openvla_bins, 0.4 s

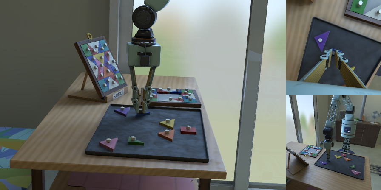R -8 43 1809, -5 97 25, 99 1 14, 13. Camera 1293, 4 -97 -25

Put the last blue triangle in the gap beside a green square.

138 97 145 129 126 127 13
